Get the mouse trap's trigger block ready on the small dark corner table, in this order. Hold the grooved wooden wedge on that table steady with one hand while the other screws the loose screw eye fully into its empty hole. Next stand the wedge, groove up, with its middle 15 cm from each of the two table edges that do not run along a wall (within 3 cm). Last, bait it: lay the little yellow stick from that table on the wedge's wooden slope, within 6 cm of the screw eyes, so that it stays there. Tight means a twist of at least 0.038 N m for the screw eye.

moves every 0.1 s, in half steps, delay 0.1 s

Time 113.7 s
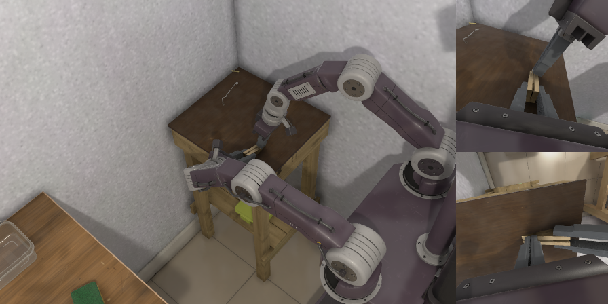C550 R501816519477596514438496421001e564715484 L492817510555550567577500436021e495748431

L501498498500500500500
hold
hold
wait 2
R503498500500500500511
hold
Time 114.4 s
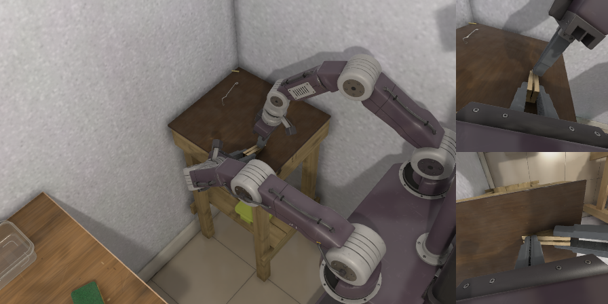C550 R501816519477596513438496421001e564715484 L492817510556550567577500436021e495748431

hold
hold
R501494498
R505484497501498498500
R510470498504494495505
R518456507506488490500
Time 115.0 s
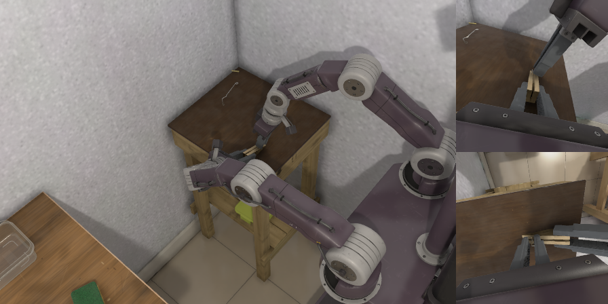C550 R501815519477596514439497421012e564714483 L492817510556550567577500436021e495748431

R521454518508484485509 L503494503500496500500
R520464526510480482500 L503486508500490500500
R518478529511478481504 L505480515500482500500
R518484531510476479500 L508482521500472500500
R518484534511476478504 L510488525500464500500
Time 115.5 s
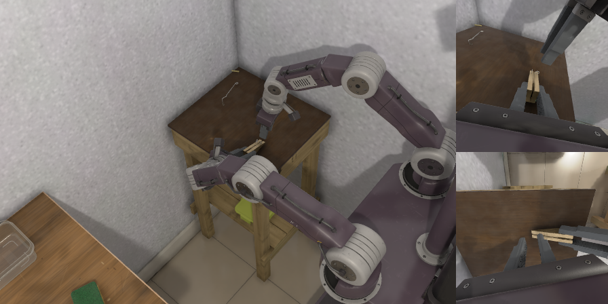C550 R506805524489598519454511412025e565713483 L492815513549549572583500444021e498739432

R518484537513476479500 L510494525500462500500
R520484538513476479504 L509498526499462502500
R518484540511476481500 L508500528499462502500
R518484540511476481504 L510500528500462500500
R518484540513478479500 L509500526502460501500
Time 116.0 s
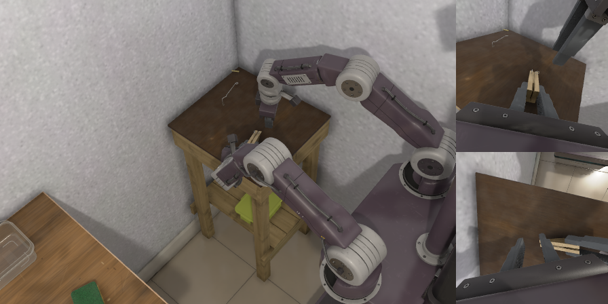C550 R510802533501597526476525406033e563717485 L494814519525550583596500472021e505730434

R520484538513478479503 L509502524500462500500
R520484538514476481500 L507506522500468500500
R520484538514476481504 L506510521500476500500
R518484537513476479500 L504512514500484500500
R515486534511476481504 L502510507500490500525
